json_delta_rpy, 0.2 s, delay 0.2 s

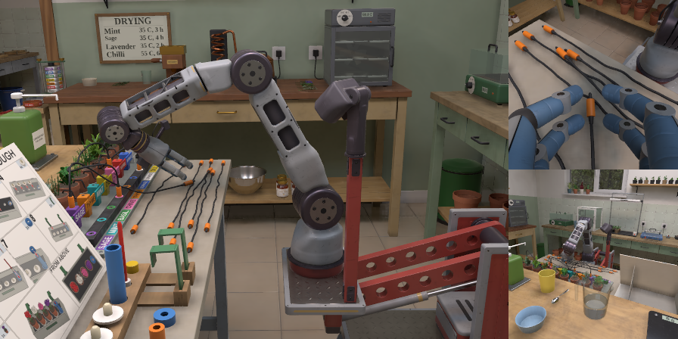R 689 -25 856, -59 -50 -64, -64 77 0, 19, tips 18 -18 147, 18 17 147, -18 18 147, -18 -18 147. Base. Camera 437 1382 1295, 3 -95 -30, -100 -2 -2

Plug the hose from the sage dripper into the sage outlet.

{"arm": {"position": {"x": -1.1, "y": -2.5, "z": -4.9}, "rotation": {"roll": -0.5, "pitch": 0.5, "yaw": 0.3}, "grip": 0.00, "thumb": {"thumb_x": 0.0, "thumb_y": -0.5, "thumb_z": 0.9}, "index": {"index_x": 0.0, "index_y": 5.0, "index_z": 1.7}, "middle": {"middle_x": 0.0, "middle_y": 3.1, "middle_z": 1.7}, "ring": {"ring_x": 0.0, "ring_y": -3.1, "ring_z": 1.7}}}
